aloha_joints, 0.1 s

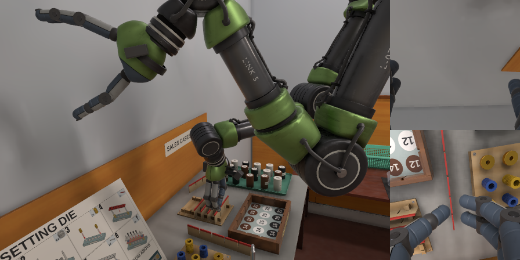R joints -43 27 58 -24 -110 -46, 475 94 156, 1 9 -100, 8 99 9, 11, tips 0 -15 145, 12 14 146, -12 14 146. L joints 27 14 137 0 -108 0, 559 469 601, 88 46 -13, -11 -6 -99, 126, tips 0 75 145, 12 -74 147, -12 -74 147. Torso joints 813. Base. Camera 201 748 604, 44 -86 -28, -90 -44 -6
[0.476, 0.237, 2.399, -0.005, -1.891, 0.004, 1.00, 0.000, 0.075, 0.145, 0.012, -0.074, 0.147, -0.012, -0.074, 0.147, -0.743, 0.465, 1.009, -0.427, -1.916, -0.799, 0.09, 0.000, -0.015, 0.145, 0.012, 0.014, 0.146, -0.012, 0.014, 0.146, 0.813, 0.000, 0.000, 0.000]

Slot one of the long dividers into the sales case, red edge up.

[0.475, 0.236, 2.400, -0.006, -1.890, 0.004, 1.00, 0.000, 0.075, 0.145, 0.012, -0.074, 0.147, -0.012, -0.074, 0.147, -0.743, 0.464, 1.008, -0.426, -1.914, -0.798, 0.09, 0.000, -0.015, 0.145, 0.012, 0.014, 0.147, -0.012, 0.014, 0.147, 0.813, 0.000, 0.000, 0.000]
